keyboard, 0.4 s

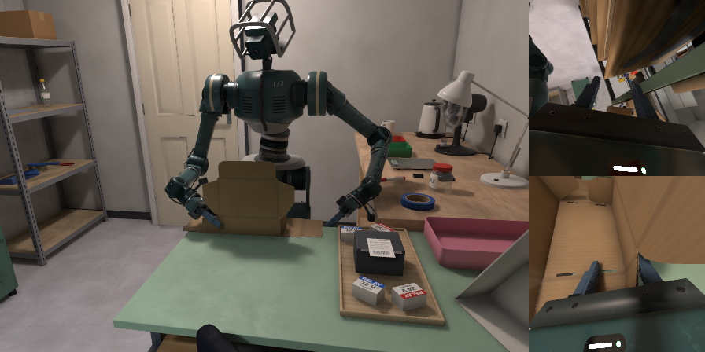R -165 524 1102, 78 52 -35, -18 -36 -92, 61. L 216 574 1161, -76 61 -24, -13 -50 -86, 57. Base. Camera 1393, -1 31 95, 100 3 0

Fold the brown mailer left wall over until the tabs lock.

L> a31 r26 w12 q1 l2 z33
